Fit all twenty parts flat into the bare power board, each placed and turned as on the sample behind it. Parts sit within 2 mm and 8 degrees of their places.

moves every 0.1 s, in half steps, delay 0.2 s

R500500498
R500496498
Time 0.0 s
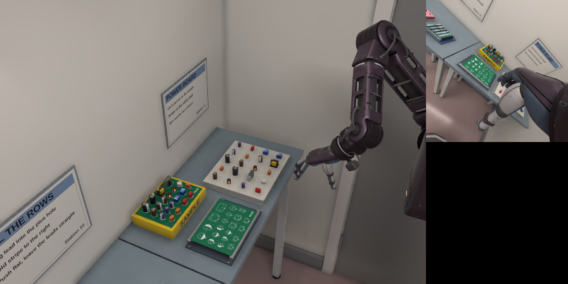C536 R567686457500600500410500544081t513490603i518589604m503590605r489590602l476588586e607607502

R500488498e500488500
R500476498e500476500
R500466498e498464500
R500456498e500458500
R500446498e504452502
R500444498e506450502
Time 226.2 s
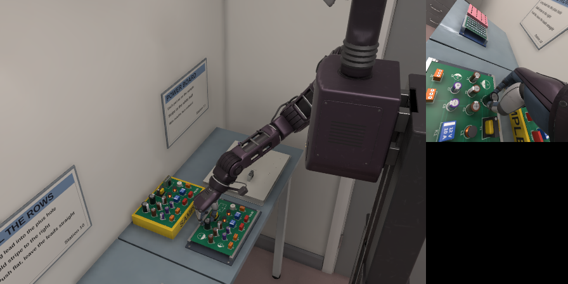C536 R491738471498600497414497449011t513522604i513553606m505538553r491536547l482535543e564674520

Rm500497504r501497503l500498504
Rt500499500i500504500m500498506r500499504l500499503
Rt500501500m500499506r500499506l501498504
R500498498m500501505r500499505l500500502
R500494498m500501504r500499504
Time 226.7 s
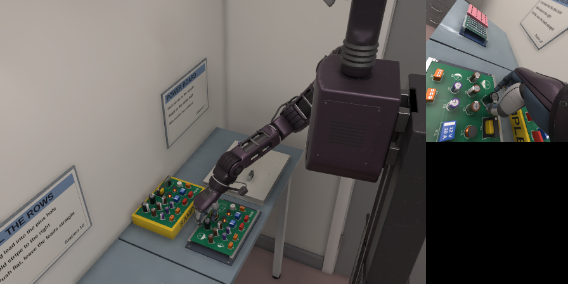C536 R491738471498600497414497449018t512517604i513561606m505536557r491535550l481534546e564674520

R502488498m500500502l500500501
R502482498m500500501r500500502l500500501e497490512
R504476506500506500500e505492514
R506472522500520500500l500500501
R513476547500534500500
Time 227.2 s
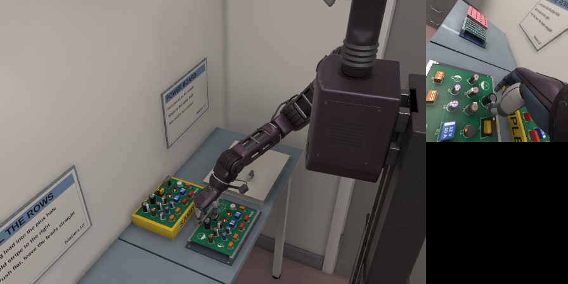C536 R492734471498600497414497450017t513518604i513561606m505536562r491534555l481534548e564673522

R523482574502546498500l501500501
R531490600502554498500
R536496617502556500500
R537500627500556500500l500499501
R537500629500556500500
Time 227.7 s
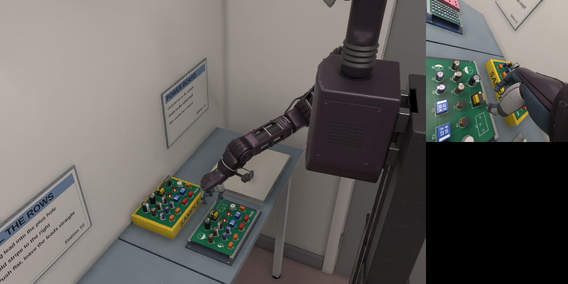C536 R496730488498600498402498482017t513518604i513561606m505536562r491534556l482534549e575672525

R537500631502556498500
R537500627502556498500
R537500627502556498500e537474517
R539502629502556498500
R537500629502556498500
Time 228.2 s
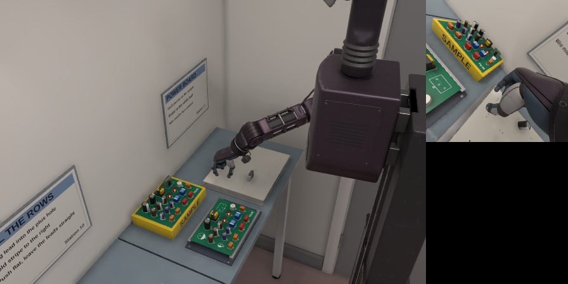C536 R506730521498600499405499530017t513518604i513561606m505536562r491534556l482533550e590667530

R537500631500556498500
R537500629500556498500
R537500629502556498500
R536502623502556498500
R532508612502556498500
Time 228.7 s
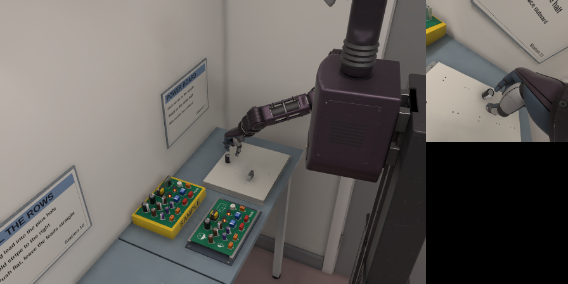C536 R516731557500600499433500575017t513518604i513561606m505536562r491534556l482533550e595662533

R526522590500550500500e466516494
R518538561500542500500e459524487
R509542537502530498500e461524483
R503536512502514498500
R498522500
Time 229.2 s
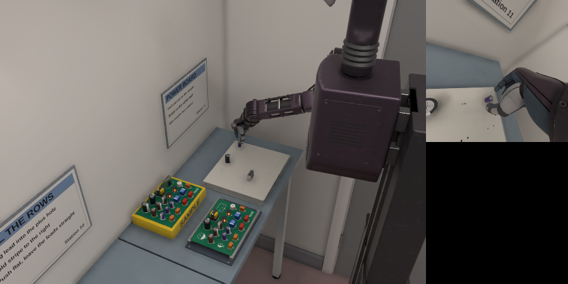C536 R523737578500600499468501595017t513518604i513561606m505536562r491534556l482533550e587666531

R498514496
hold
hold
R498500498
hold
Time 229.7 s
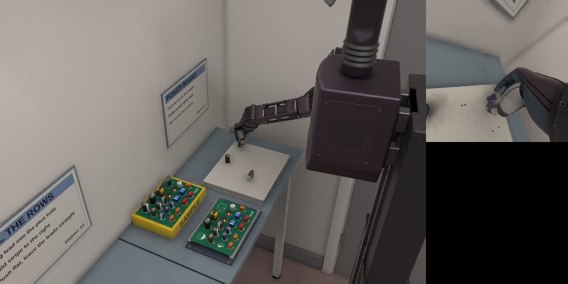C536 R522741579500600500469500595017t513518604i513561606m505536562r491534556l482533550e585667529

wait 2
Rt500505500i500494500
hold
Ri500494500
Rt500504500i500494500
Rt500504500i500494500
Ri501494500
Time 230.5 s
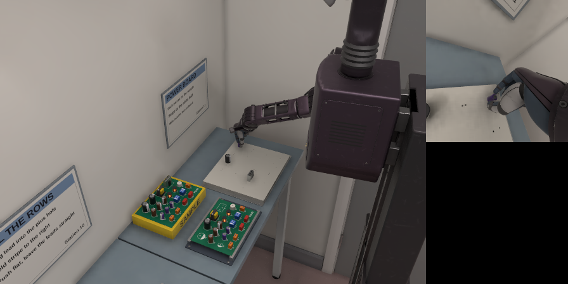C536 R522741579500600500469500595009t513524604i513554606m505536562r491534556l482533550e585668529

Rt500504500i501493500
Rt500504500i501493500
Rt500504499i500495498r500500499
Rt501508497i502491496m500500498r500500498l501500498
Rt501511496i502489495m500500497r500500497
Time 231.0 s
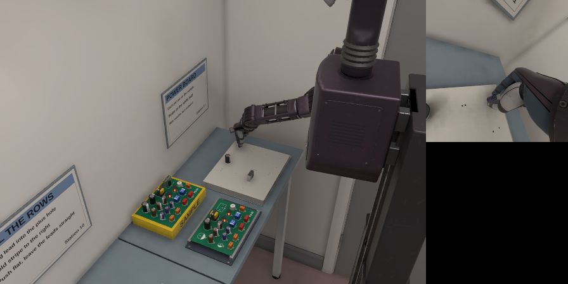C536 R522741579500600500469500595004t513526605i513549607m505536562r491534556l482533550e585668529

Rt501512496
Rm500500497r500500498l501500498
Ri502489495m500500497r500500498
Rr500500498l500500498
Rm500500497r500500498l500500498
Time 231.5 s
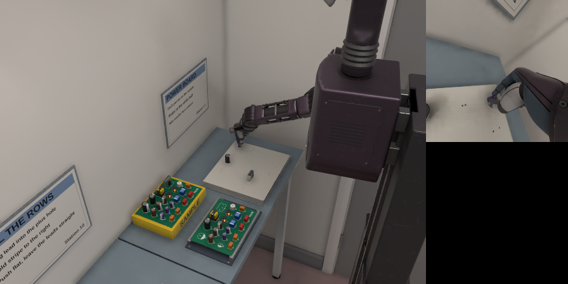C536 R522741579500600500469500595002t513527604i514548606m505536558r492533552l483533547e585668529

hold
R500498498t502511497i501489496m500500498r500500498l500501498
R500492498
R500486498m500501498r500501498l500501498
R500478498
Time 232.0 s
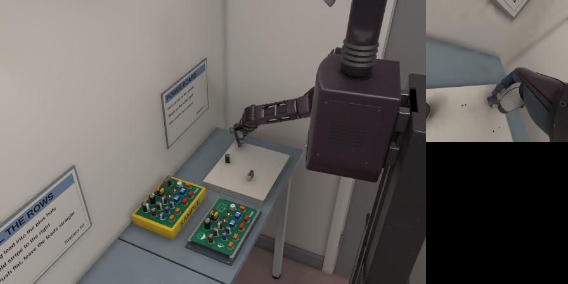C536 R522740579500600500469500595002t513528604i514548605m506536555r492533550l482534545e585667529

R500468496500498500500
R497452488500486500500
R496442476500470500500r500501499l500501499
R493448453500454500500
R491466431500442500500
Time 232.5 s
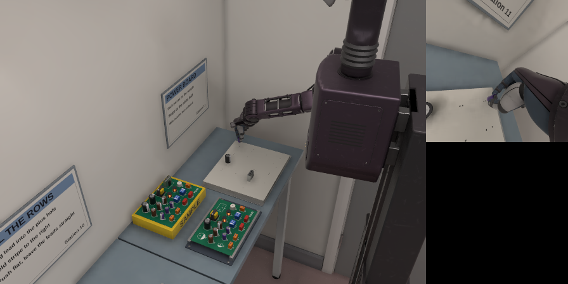C536 R522731577500600500460500592003t513528604i514548605m506538553r492534548l482534543e591662533

R486484415498438500500
R482494407498436500500r499501499
R483498403498436500500
R485500401500436500500
R483500401500436500500
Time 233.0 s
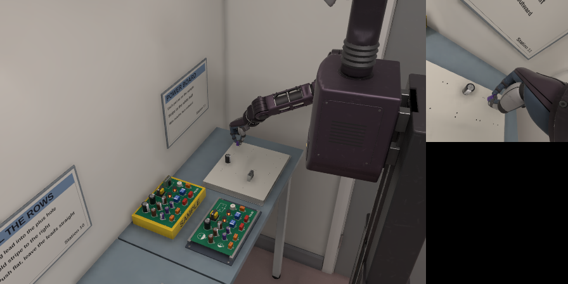C536 R519727559500600500423500564003t513528604i514548605m506538553r491535547l482535543e598656537

R483500401498434500500
R483500403498436500500
R483500403498436500500
R483500403500436500500
R483500403500434500500
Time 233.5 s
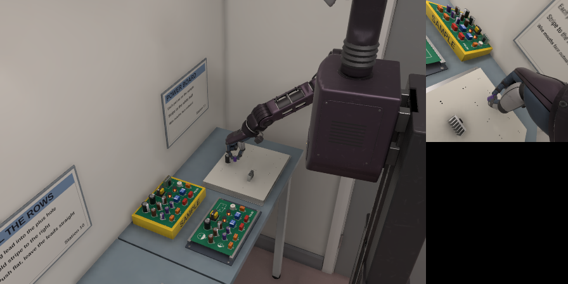C536 R515727535501600500401501514003t513528604i514548605m506538553r491536547l482535543e597651540

R483500403498436500500
R483500403498436500500t503511497
R483500403498436500500
R483498403500436500500e438506500
R483498403500436500500e434510495
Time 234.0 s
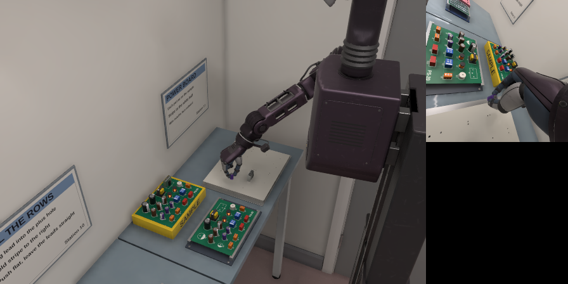C536 R512727511500600500408501460003t513528604i514548605m506538553r491536547l482535543e588651541

R483498403500436500500
R483500403498436500500
R483500403498436500500
R483500403500436500500
R483498401500436500500
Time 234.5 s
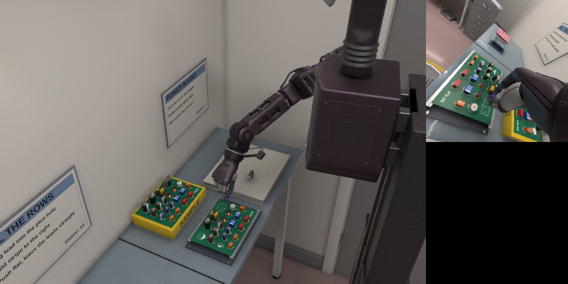C536 R508727487500600500443500418003t514528604i514548605m506538553r491536547l482535543e572655539

R485498403500436500500
R485500405500436500500
R484504411500436500500
R487510421500440500500
R492520441500448500500
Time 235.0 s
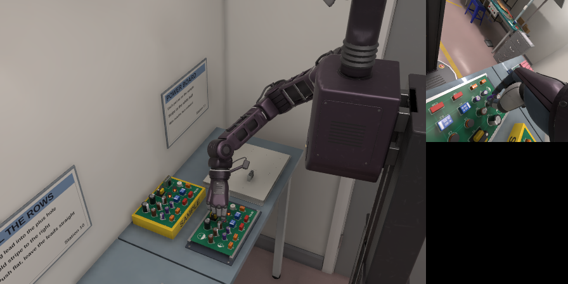C536 R503727461500600500501500400003t514528604i514548605m506538553r491536547l482535543e548662525

R495530460500458500500t500511496
R497534480500476500500
R499534492
R500526498
R500518500500500502500
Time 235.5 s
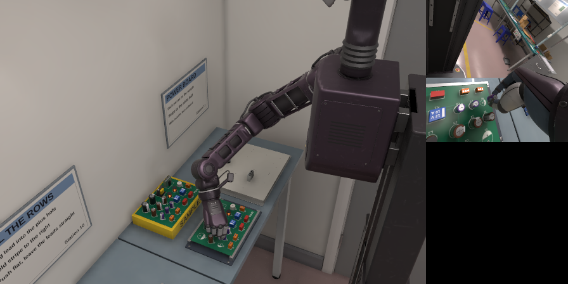C536 R502733452500600500531500405002t514528604i514548605m506538553r491536547l482535543e539665514

R500510498
R500506498
hold
hold
hold
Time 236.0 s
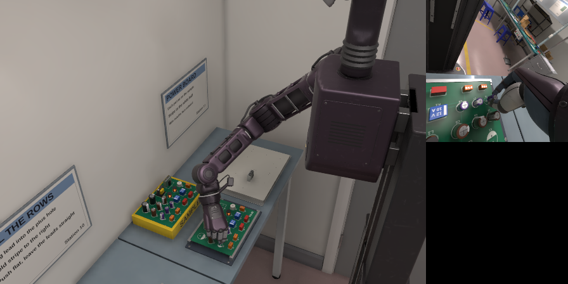C536 R502737453500600500531500405002t513528604i514548605m506538553r491536547l482535543e539667512

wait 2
R500504496502502502500
R500508494
R502508498
R500504502
R498502502
R498502496
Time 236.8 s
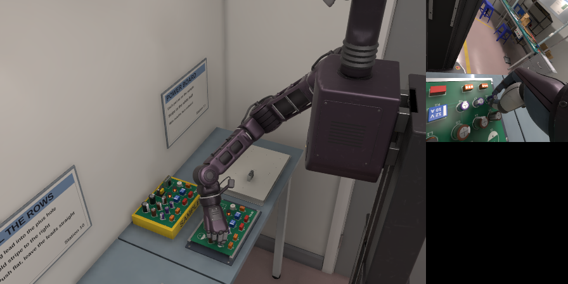C536 R502738453499600500530501405002t513528604i514548605m506538553r491536547l482535543e539668511

hold
R503502492
R504500496
R504500498
R500500502
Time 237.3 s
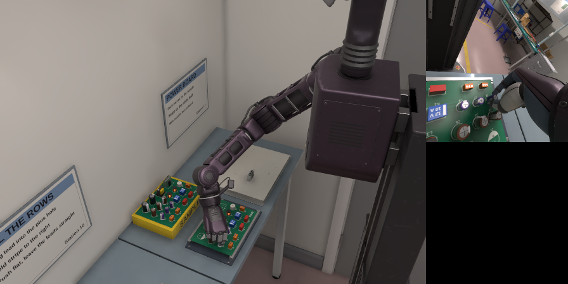C536 R502739452499600500530501405002t513528604i514548605m506538553r491536547l482535543e539668511

hold
hold
R500500496
hold
hold
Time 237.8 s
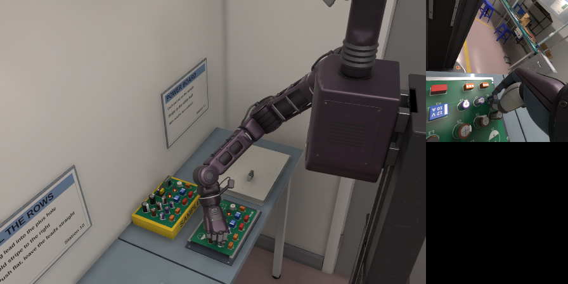C536 R502739453499600500530501405002t513528604i514548605m506538553r491536547l482535543e539668511

hold
R500504498500500502500
R500506498
hold
R500502496
hold
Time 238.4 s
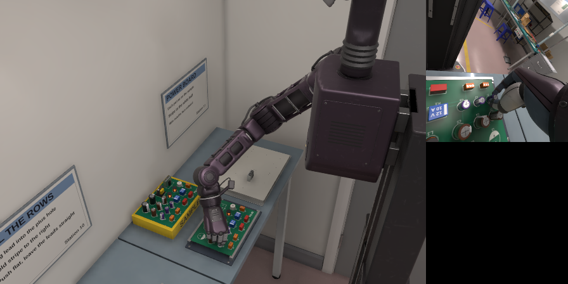C536 R502740452498600500530501405002t513528604i514548605m506538553r491536547l482535543e540668511

hold
hold
Rt501505499i501494498
Rt501500500i500499500
Rt500498500i500502500
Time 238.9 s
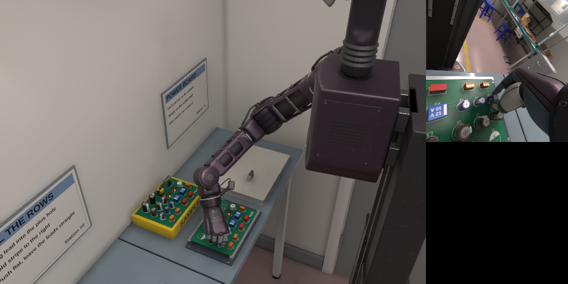C536 R502740452498600500530501405002t513528604i514548605m506538553r491536547l482535543e540668511

Rt500496500i500504500
Ri500504500
hold
Rt499500500i499504500m500501503r500500503l500499503
Rt499500500m500500505r500499503
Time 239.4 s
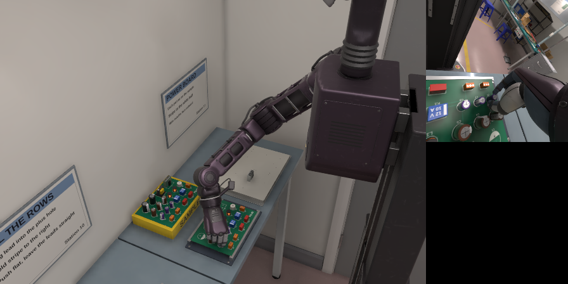C536 R502740452498600500530501405009t513524604i514552606m506537553r491536547l482535543e540668511

R502496498m500499504r500498506l501498505
R500492500m500500503r500500503l500499502
R500484500m500498504r500500503
R500476500l500500501
R500478498m500499503r500500502
